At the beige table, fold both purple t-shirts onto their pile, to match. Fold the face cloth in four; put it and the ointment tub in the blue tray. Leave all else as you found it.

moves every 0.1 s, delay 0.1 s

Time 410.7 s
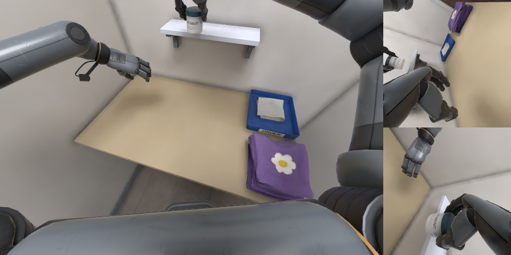C555 R505536394526584548412500548049t517510624i526576625m506576624r487542557e586520313 L445584378505585553400503505052t517488624i527419624m506419624r484419621e384539276 E496555

R528518480499506500500
R529519482499506500500
R529520484500506500500
R528519487500505500500
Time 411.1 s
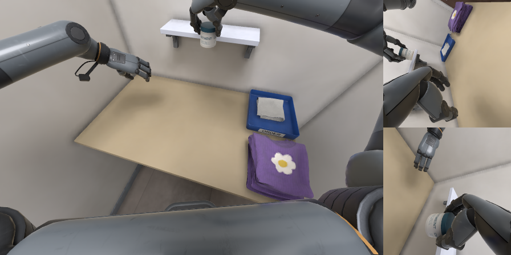C555 R519545384531584545418500557049t517510624i526576625m506576624r487542557e602524304 L445584378505585553400503505052t517488624i527419624m506419624r484419621e384539276 E496555

R527518489499505500500
R527519490499505500500
R526520492500504499500e518503481
R526521492500504499500e517502480
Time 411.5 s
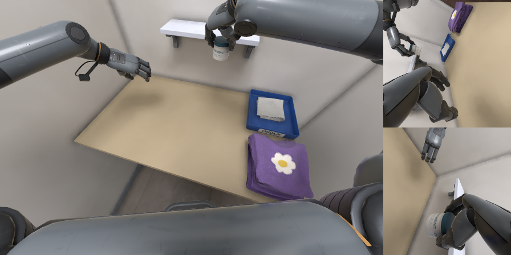C555 R531554379534584543422500562049t517510624i526576625m506576624r487542557e610526296 L445584378505585553400503505052t517488624i527419624m506419624r484419621e384538276 E496555

R527522492499504500500
R527523493499504500500
R526523493500504500500
R526524493500504500500
